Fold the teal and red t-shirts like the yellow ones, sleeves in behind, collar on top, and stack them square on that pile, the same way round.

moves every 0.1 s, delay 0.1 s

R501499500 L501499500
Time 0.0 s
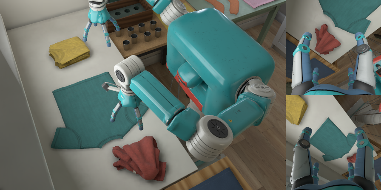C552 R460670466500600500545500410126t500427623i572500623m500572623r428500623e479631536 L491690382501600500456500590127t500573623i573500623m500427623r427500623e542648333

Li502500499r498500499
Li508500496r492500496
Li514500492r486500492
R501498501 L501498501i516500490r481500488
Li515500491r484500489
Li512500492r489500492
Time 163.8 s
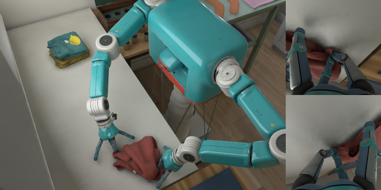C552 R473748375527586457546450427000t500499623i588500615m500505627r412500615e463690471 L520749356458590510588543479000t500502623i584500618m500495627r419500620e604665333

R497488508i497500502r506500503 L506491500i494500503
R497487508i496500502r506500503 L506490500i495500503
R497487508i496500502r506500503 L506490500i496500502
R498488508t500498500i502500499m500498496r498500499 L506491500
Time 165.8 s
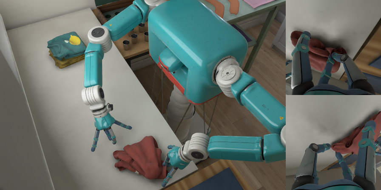C552 R471740381530584455547446430036t500476623i591500613m500525624r412500615e456688478 L525743356458590510588543479000t500502623i575500622m500495627r418500619e610661336

R503502498496497497500i503500497r496500497
R503502497496497497500i503500497
R503503496496497497500
R504504495496497497500i502500498r497500497
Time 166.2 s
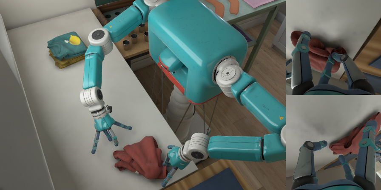C552 R472741379536580452548440436046t500470623i591500613m500530623r408500613e457692478 L525743356458590510588543479000t500502623i575500622m500495627r418500619e610661336

R504506494t500501500m500499500r497500497
R505509493r497500497
R506509492r498500498
R506506491i504500497r498500498
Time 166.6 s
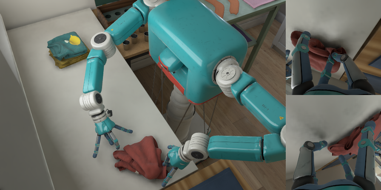C552 R473745376539578451548437439045t500471623i590500614m500529623r408500613e461695474 L525743356458590510588543479000t500502623i575500622m500495627r417500619e610661336

R506503491
R507501492
R506500493i503500497
R505500493t500498501i503500497
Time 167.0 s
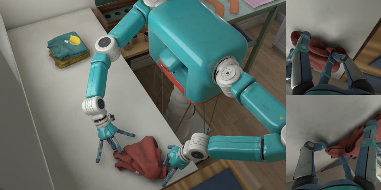C552 R476746372539578451548437439042t500473622i593500611m500529623r410500614e466695470 L525743356458590510588543479000t500502623i575500622m500495627r417500619e610661336

R504499495i503500497
Rt500497501i502500498
Rt500497501
Rt500497501
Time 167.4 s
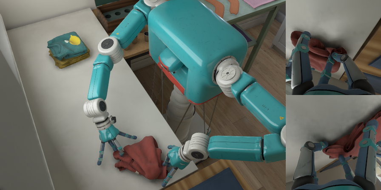C552 R477746371539578451548437438043t500473623i592500612m500529623r410500614e467695469 L525743356458590510588543479000t500502623i575500622m500495627r417500619e610661336

Rt500499501i504500496m500498500r494500494
R501500500t500503501m500495500
R501501500t500504500
R501502499t500504500m500495500
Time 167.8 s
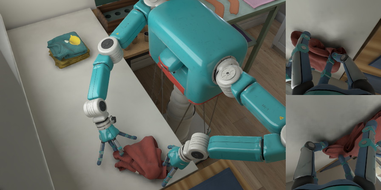C552 R477746371538578451548437438038t500475623i592500612m500526623r409500613e468695468 L525743356458590510588543479000t500502623i575500622m500495627r417500619e610661336

R501501499t500505500m500495500
R502501499m500495500
R502501499t500504501m500495500
R502501499t500504501m500495500
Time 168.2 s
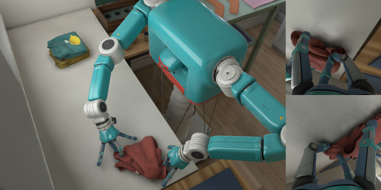C552 R477748370539578451548437438027t500481623i592500612m500521623r408500612e469696468 L525743356458590510588543479000t500502623i575500622m500495627r417500619e610661336

R501501499t500504501m500495500
R501501499t500504500m500495500
R502501499t500505500m500494500
Rt500504500m500494499
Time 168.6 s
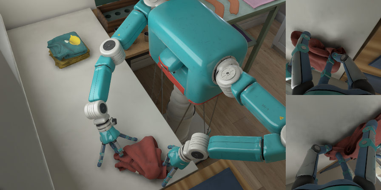C552 R478748370539578451548437438016t500487623i592500612m500516624r408500612e470696467 L525743356458590510588543479000t500502623i575500622m500495627r417500619e610661336

R502500499t500504501m500494500
R501501499t500504500m500494499
R501501499t500504500m500495500
Rt500505500m500494500
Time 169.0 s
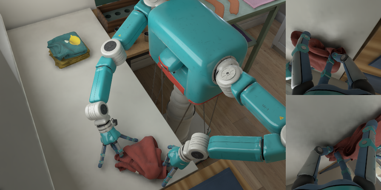C552 R478749369539578450548437438004t500493623i592500612m500510623r408500612e471696466 L525743356458590510588543479000t500502623i575500622m500495627r417500619e610661336

hold
R501499500t500505500m500493500
Rt500506499m500490500
Rm500489499
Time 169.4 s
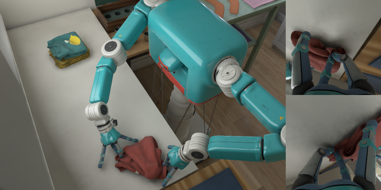C552 R478749369539578450548437438001t500495624i592500612m500510626r408500612e471696466 L525743356458590510588543479000t500502623i575500622m500495627r417500619e610661336

Rt500513492i502500498m500476486r498500498
Rt500522484i499500500m500461473r501500500
Rt500527479i497500502m500455463r503500502
Ri496500503r504500503
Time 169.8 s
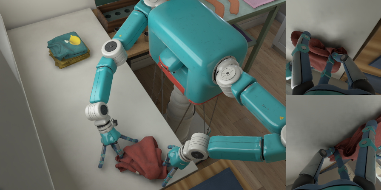C552 R478750369539578450548437439000t500497624i590500614m500508628r410500614e472696466 L525743356458590510588543479000t500502623i575500622m500495627r417500619e610661336

Ri497500502r503500502
hold
Ri499500500
Rr499500499
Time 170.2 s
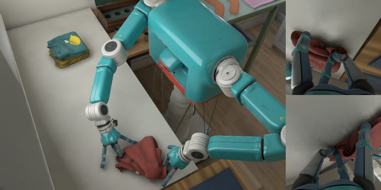C552 R478749369539578450548437439000t500497624i583500618m500508628r417500619e472696466 L525743356458590510588543479000t500502623i575500622m500495627r417500619e610661336

R500499501
R499496503
R499494504r497500498
R498491505e489494506
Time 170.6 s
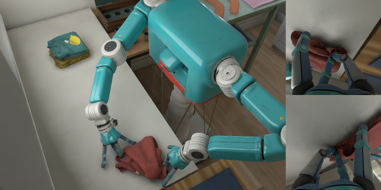C552 R478749369538578450548437439000t500497624i581500620m500508628r419500620e469696467 L525743356458590510588543479000t500502623i575500622m500495627r417500619e610661336

R498489506
R497488506
R498489507
R498489507
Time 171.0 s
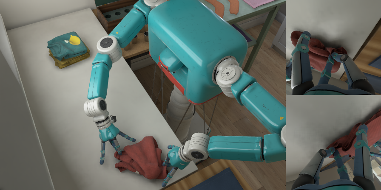C552 R477745372538578450548437438000t500497624i581500620m500508628r418500620e464694471 L525743356458590510588543479000t500502623i575500622m500495627r417500619e610661336

R497490506
R498491505
R499493504
hold
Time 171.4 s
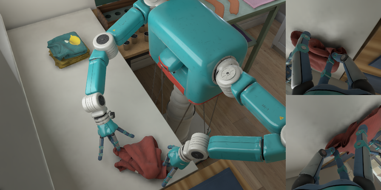C552 R476741374539578450548437438000t500497624i581500620m500508628r418500619e461692473 L525743356458590510588543479000t500502623i575500622m500495627r417500619e610661336

hold
hold
hold
hold
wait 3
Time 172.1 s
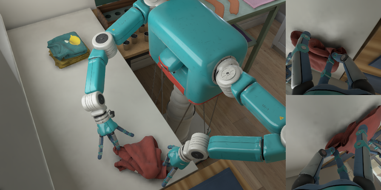C552 R475741375539578451548437438000t500497624i581500620m500508628r418500619e461692473 L525743356458590510588543479000t500502623i575500622m500495627r417500619e610661336

hold
hold
hold
hold
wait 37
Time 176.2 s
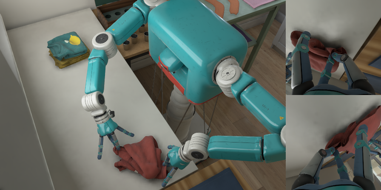C552 R475741375539578451548437438000t500497624i581500620m500508628r417500619e461692473 L525743356458590510588543479000t500502623i575500622m500495627r417500619e610661336

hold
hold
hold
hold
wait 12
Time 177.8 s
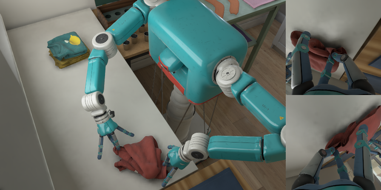C552 R475741375539578451548437438000t500497624i581500620m500508628r417500619e461692473 L525743356458590510588543479000t500502623i575500622m500495627r417500619e610661336

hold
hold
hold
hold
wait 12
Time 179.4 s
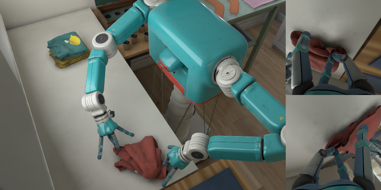C552 R475741375539578451548437438000t500497624i582500620m500508628r417500619e461692473 L525743356458590510588543479000t500502623i575500622m500495627r417500619e610661336

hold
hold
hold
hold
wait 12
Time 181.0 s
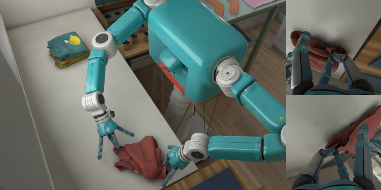C552 R475741375539578451548437438000t500497624i582500619m500508628r417500619e461692473 L525743356458590510588543479000t500502623i575500622m500495627r417500619e610661336

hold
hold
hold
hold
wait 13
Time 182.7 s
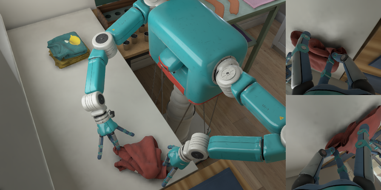C552 R475741375539578450548437438000t500497624i583500619m500508628r417500619e461692473 L525743356458590510588543479000t500502623i575500622m500495627r417500619e610661336

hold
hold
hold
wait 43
R499492502500499500500 L499493501
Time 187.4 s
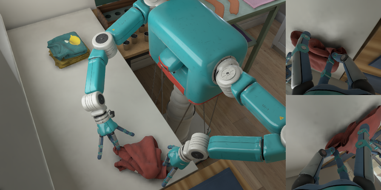C552 R475741375539578450548437438000t500497624i583500619m500508628r417500619e461692473 L525743356458590510588543479000t500502623i575500622m500495627r417500619e610661336

R497486503 L498488502500500501500
R495482504499499500500 L497484503
R496481505 L497484503
R496484505500499500500 L497487502501500501500
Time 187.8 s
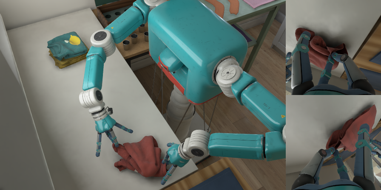C552 R474734376539577450549437440000t500497624i583500619m500508628r417500619e458689475 L523737356457590510587544479000t500502623i575500622m500495627r417500619e611659337

R497489504 L498490502
R497491503500499500500 L498491502e498494501
R498491503 L498491502e497491501
R498490503500499500500 L498490502e497490502
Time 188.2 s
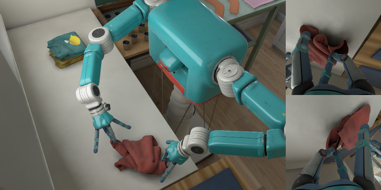C552 R472731378540577451549437440000t500497624i583500619m500508628r417500619e457687477 L522734357456589511587545479000t500503623i575500622m500495627r417500619e611657337

R497488504 L498490502500500501500e499491502
R496485506499499499500 L496486503e498492502
R495483507499498499500 L496484503500500501500e499494502
R496485507 L496485503e501499501
